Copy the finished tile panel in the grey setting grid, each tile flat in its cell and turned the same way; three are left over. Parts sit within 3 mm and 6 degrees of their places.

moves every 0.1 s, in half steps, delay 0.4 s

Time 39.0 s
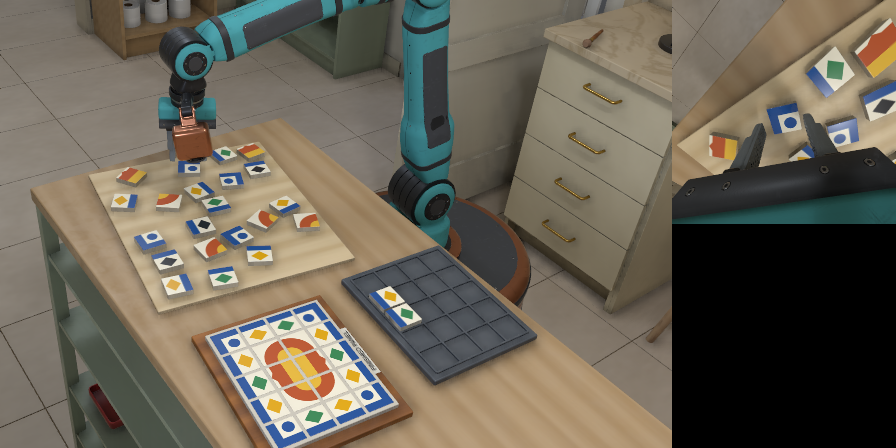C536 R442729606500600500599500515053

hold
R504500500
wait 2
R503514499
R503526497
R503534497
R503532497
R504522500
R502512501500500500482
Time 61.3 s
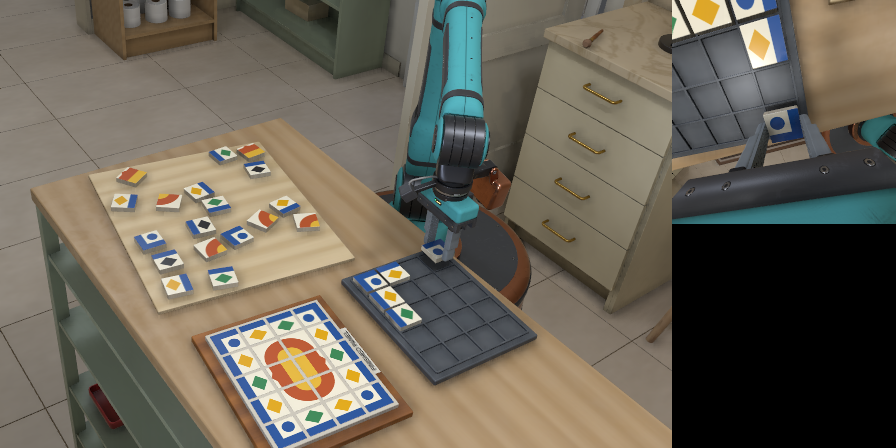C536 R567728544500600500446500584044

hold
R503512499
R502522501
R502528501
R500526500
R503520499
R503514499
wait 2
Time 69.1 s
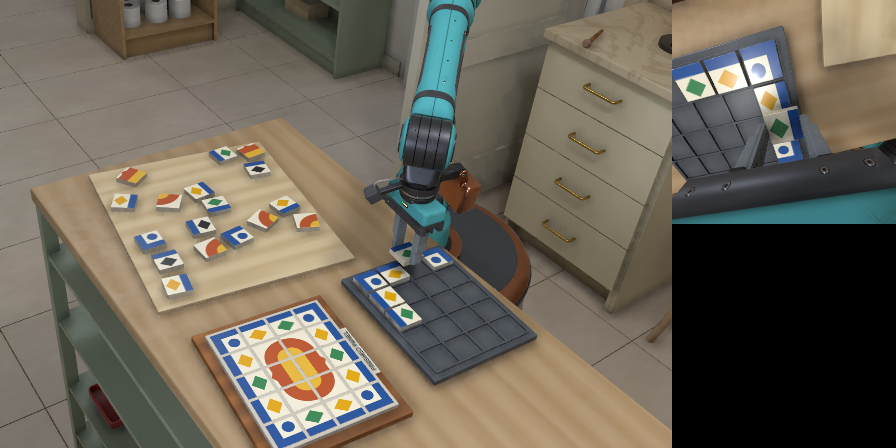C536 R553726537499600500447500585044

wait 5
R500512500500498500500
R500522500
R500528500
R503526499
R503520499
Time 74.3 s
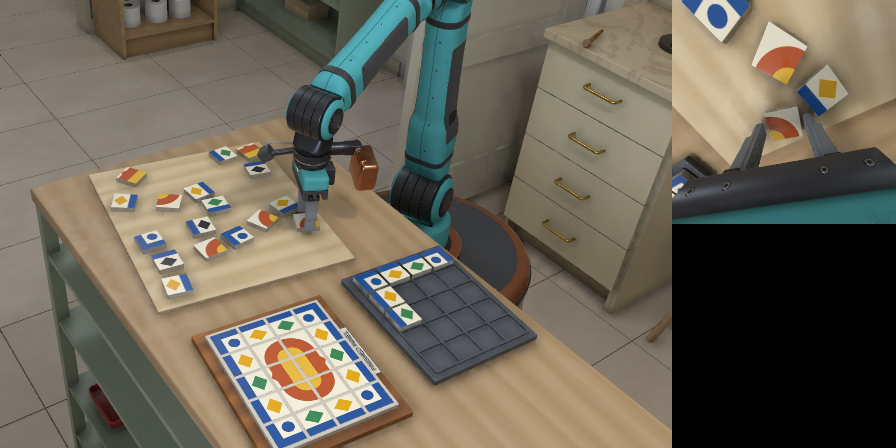C536 R505734567500600500477500597053

R503504499
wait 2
R503490499
R503476499
R508460497500502500500
R514452492500506500500
R529452481500516500500
R544460470502526501500
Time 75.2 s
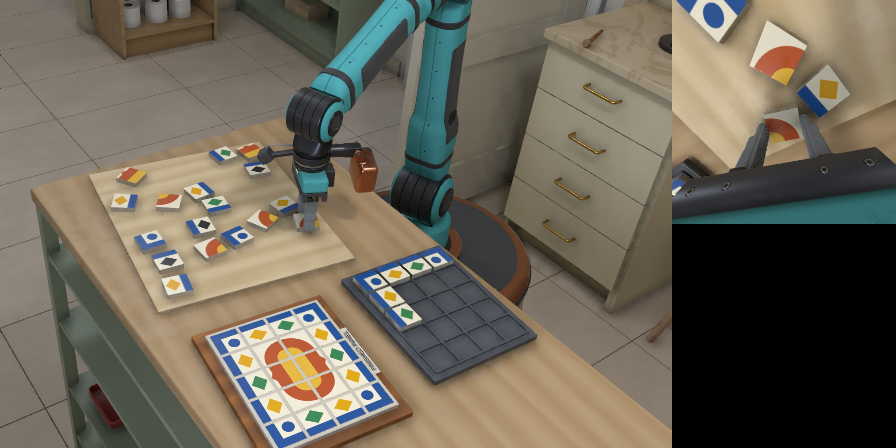C536 R505733567500600500478500597044

R567470453502540501500
R587478439500550500500
R605488427500562500500
R617494418498568499500
R624498415498574499500
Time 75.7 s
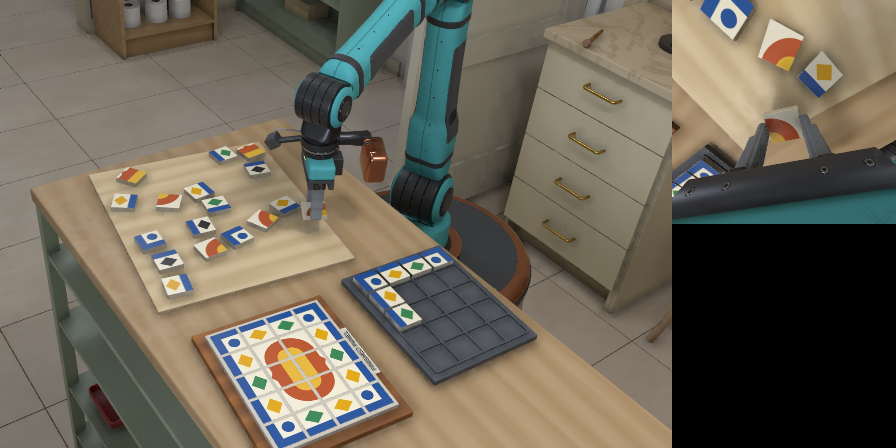C536 R511724563500600500490500599044

R628502412498574499500
R628504412499576497500
R626506411499574497500
R619510417499572497500
R611516422498566499500
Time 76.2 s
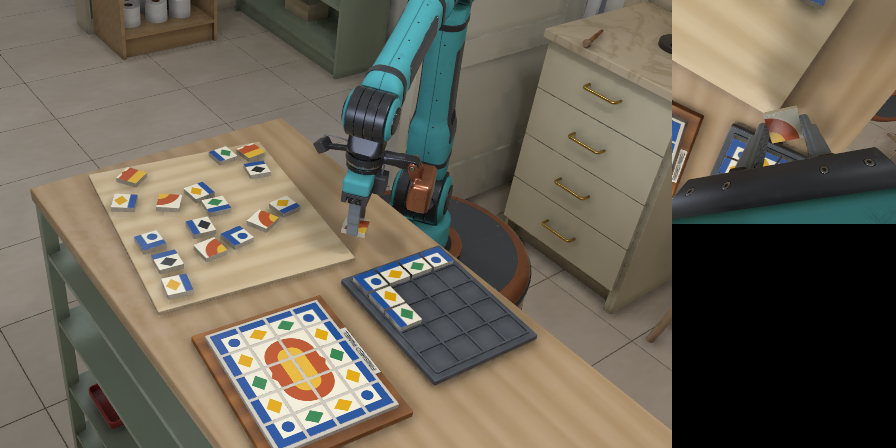C536 R533722547499600500536500593044

R595520436498556499500
R575524449498544499500
R552522464498530499500
R532520478500520500500
R518514487
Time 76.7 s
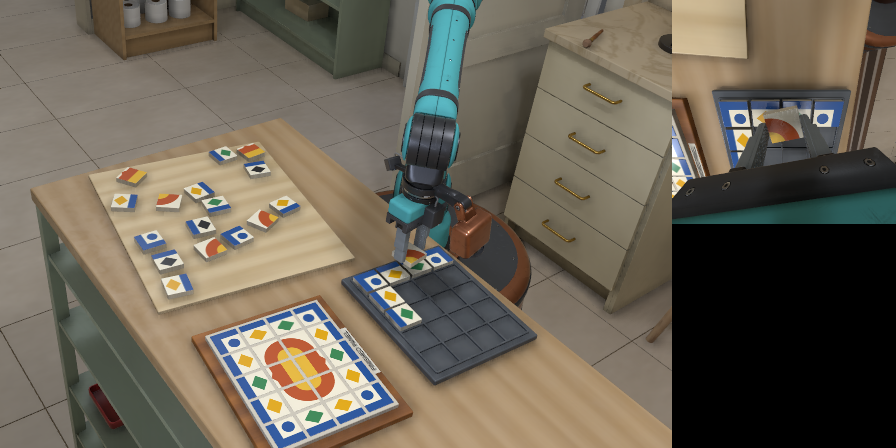C536 R556724531499600500575500566044

hold
hold
hold
hold
hold
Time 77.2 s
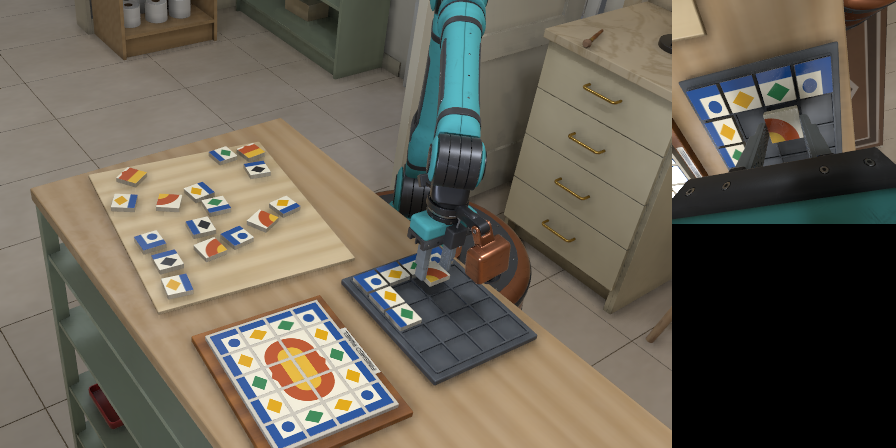C536 R563727527500600500584500554044

hold
R502514501
R504524501
R502530501
R503526499
R503520499
R503514499
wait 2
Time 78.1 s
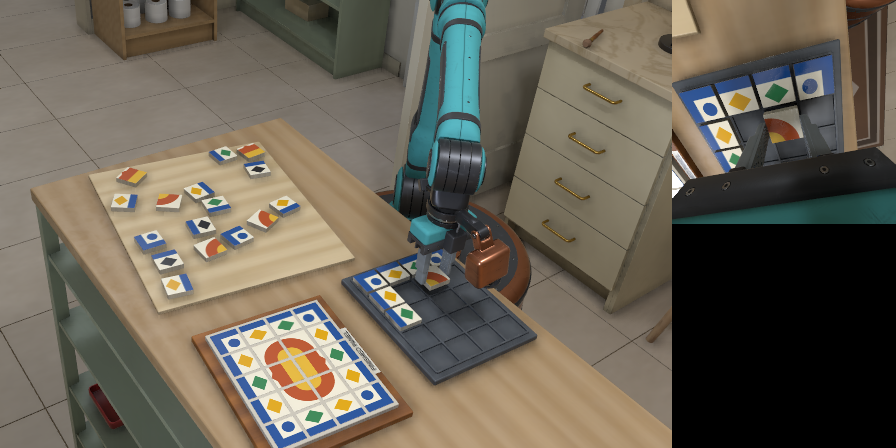C536 R563730527500600500584500554044

hold
R503504499500500500510
R503502499500500500509
hold
hold
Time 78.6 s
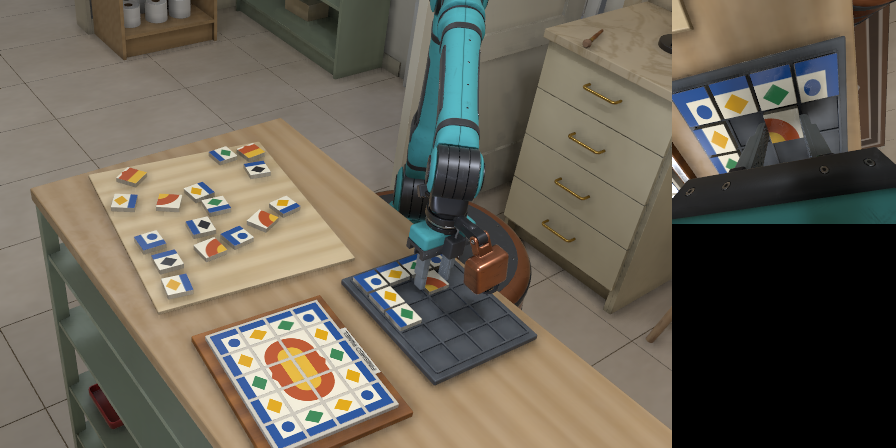C536 R563732527500600500584500554044

R502496501
R502486501
R500474504500502500500
R497464507
R487462518500508500500
R473462532500514500500
R452470554500522500500
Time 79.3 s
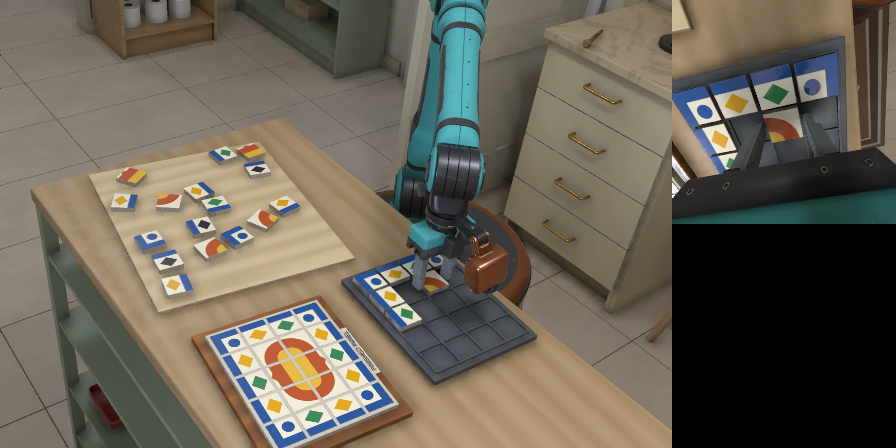C536 R563731527500600500584500554053

R432478577500530500500
R416486597500538500500
R403494613500546500500
R394498620500550500500
R390502627502550501500
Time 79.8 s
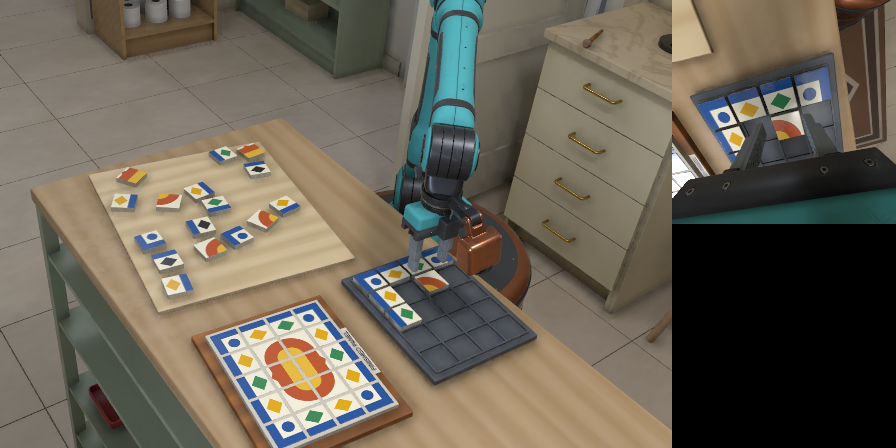C536 R557724532500600500588500547053

R389502629501550503500
R389502629501550503500
R389500629501552503500
R389502629502552501500
R389502629502552501500
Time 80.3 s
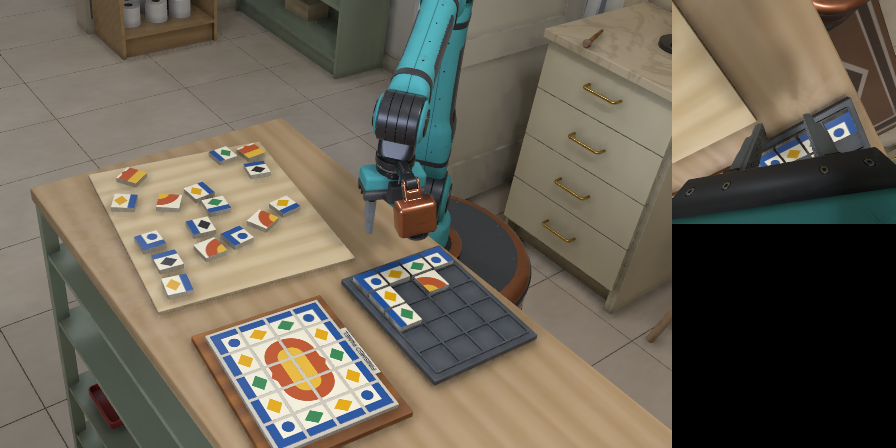C536 R537722555501600500598499517053

R389502629501552503500
R389502629501552503500
R389500629501550503500
R387502628501550503500
R387504628502550501500
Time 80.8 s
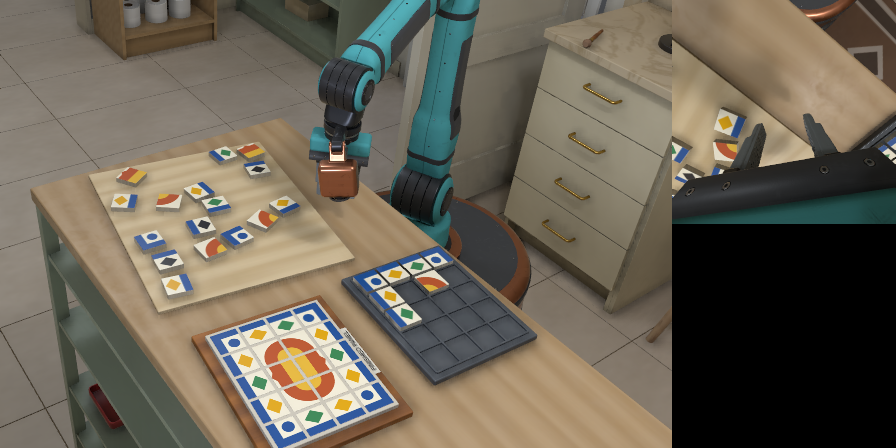C536 R514722581501600499598499482053

R392508626504550501500
R398512617504548501500
R411516603503542503500
R427522586501534503500
R446524563501524503500
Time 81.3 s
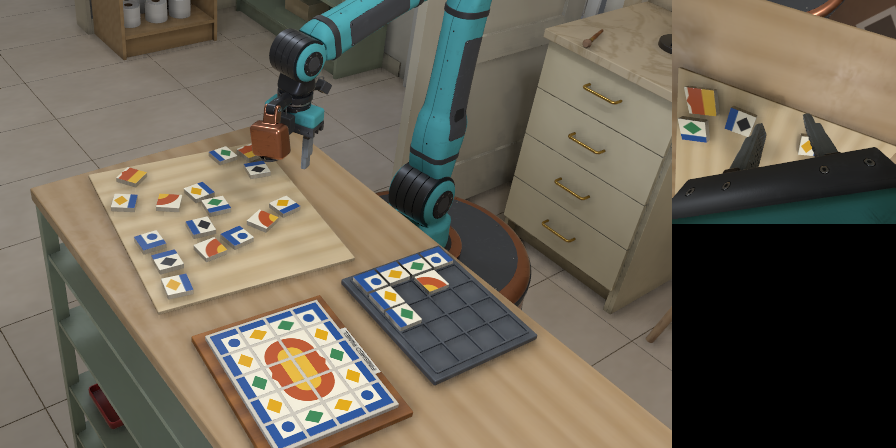C536 R491723606501600499586499449053

R465522542501516503500
R481518523
R492514510502504501500
R499512504
R500508500
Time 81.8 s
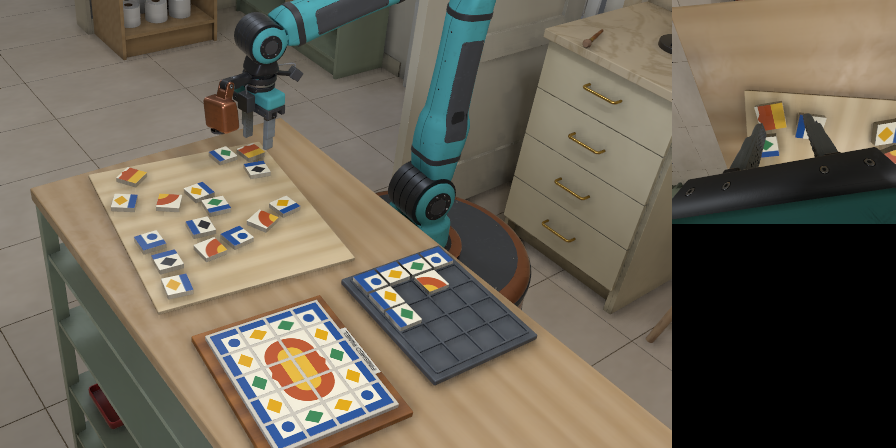C536 R475726624501600499570499428053

hold
hold
R503514499
R503528497
R503536497
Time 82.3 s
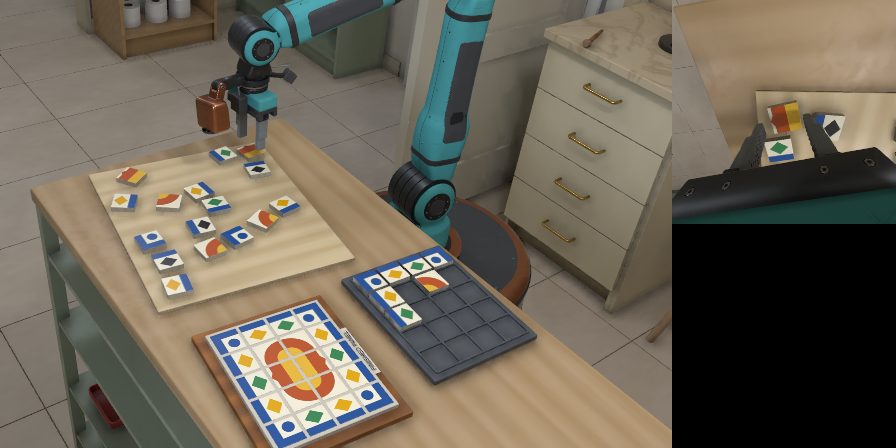C536 R473729627500600500568500427053

R503532497
R503522499
R503512499500502500482
hold
R503502499
hold
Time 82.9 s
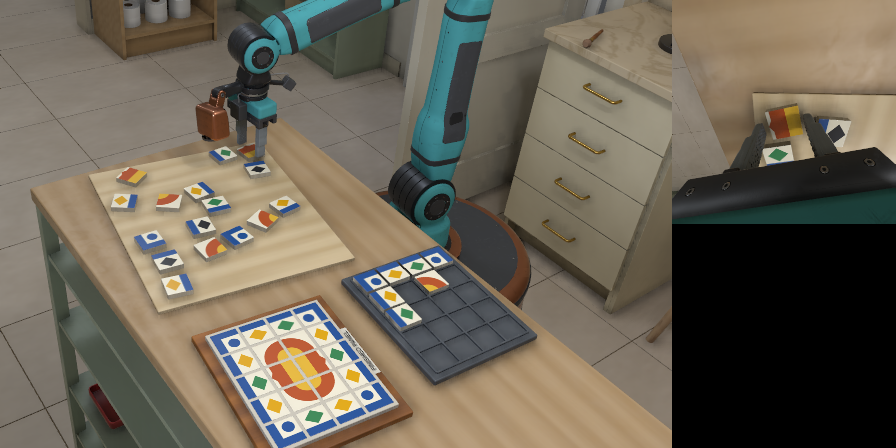C536 R473733626500600500568500427053

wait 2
R503488499
R503474499
R507460494499502502500
R514452486499504502500
R528454470500512500500
R544460451500522500500
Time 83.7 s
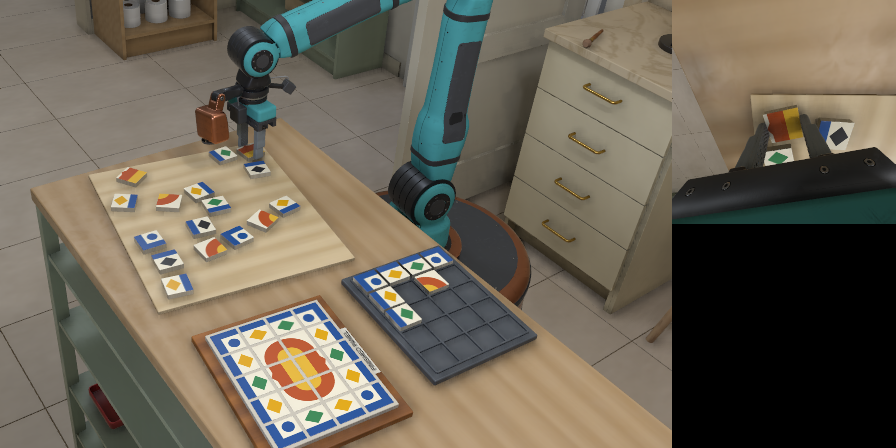C536 R473734626501600500567500426044

R565470424500534500500
R586478402500544500500
R605488382500552500500
R616494369500558500500
R624500361498560499500
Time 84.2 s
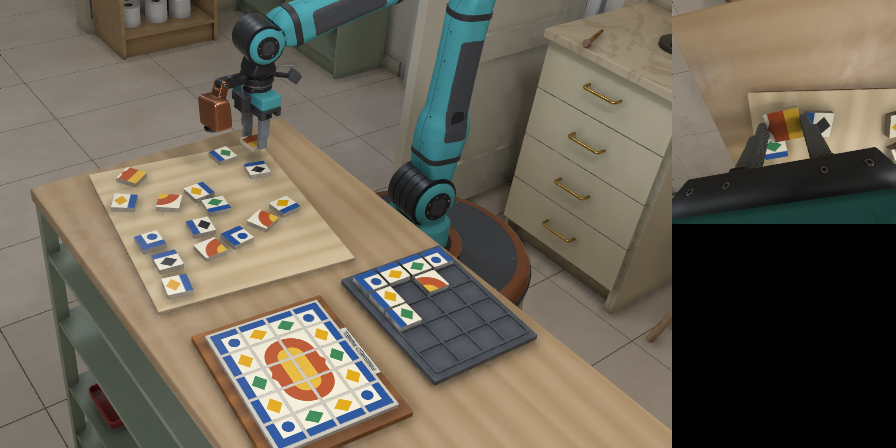C536 R477725621500600500561500421044

R627502358499562497500
R628502356499564497500
R628502356499564497500
R626502355499564497500
R625502357498564499500
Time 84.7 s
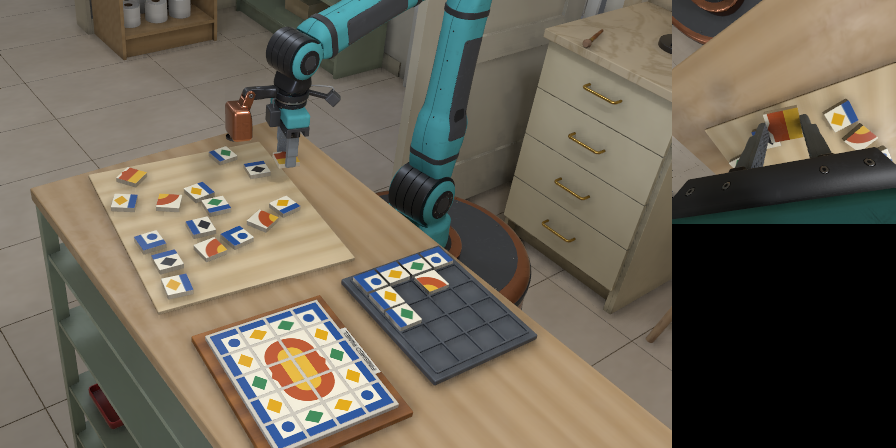C536 R498722598499600501529501404044

R625504357499564497500
R627504358499564497500
R628504356499564497500
R628502356498564499500
R626504355498564499500
